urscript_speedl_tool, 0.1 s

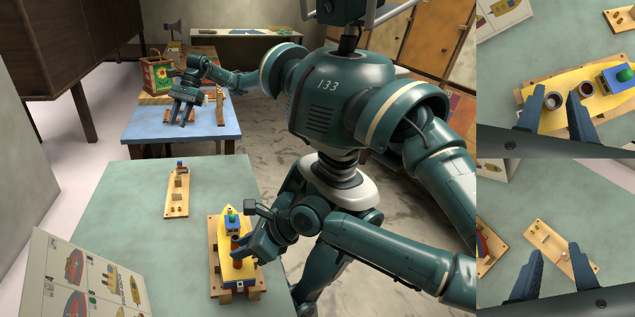R -194 378 800, -31 80 -52, -86 0 51, 33. L 13 504 397, -60 76 24, 38 1 92, 28. Base. Camera 1441, 1 54 84, 100 -2 0

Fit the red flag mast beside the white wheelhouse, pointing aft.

speedl(in_tool([0.000, 0.000, 0.000, 0.00, 0.00, 0.00]), a=5) # right
rq_move(179) # right
speedl(in_tool([0.087, -0.011, 0.037, 0.25, -0.18, -0.33]), a=5) # left
rq_move(190) # left
set_base([0.000, 0.000, 0.00])
